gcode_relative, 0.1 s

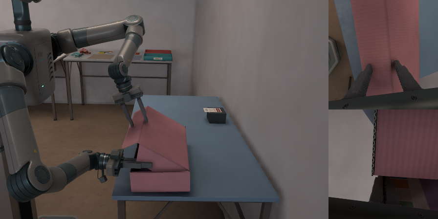R 590 -216 129, 100 -7 -1, 7 99 8, 3. L 533 3 225, 35 1 -94, 94 0 35, 60. Base. Camera 620 -1260 752, 2 94 -34, 100 -1 3

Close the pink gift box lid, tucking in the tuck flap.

T1 G91 G1 X0.0 Y0.0 Z-1.1 A0.0 B0.0 C0.0 S5.7
T2 G91 G1 X0.0 Y0.0 Z0.0 A0.0 B0.0 C0.0 S59.8
